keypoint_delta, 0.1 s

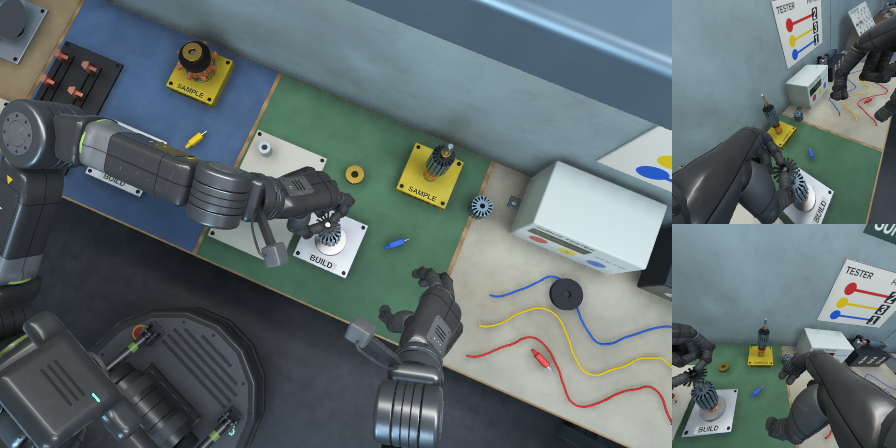R 100 789 21, -25 92 29, 75 0 66, 55, tips 15 12 124, 24 82 126, 6 81 126, -10 40 66, -21 39 59. L -14 829 131, 18 94 -28, -84 0 -55, 2, tips 18 -35 106, 18 -61 107, 6 -44 68, -10 -41 60, -21 -40 55. Camera 1800, 0 99 16, 100 0 0

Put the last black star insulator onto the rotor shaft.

R500500500t501501500i500500500m500500500r500500500l500500500 L500505500503499503495499498t500498499i500502499m500500501r500500500l501500500
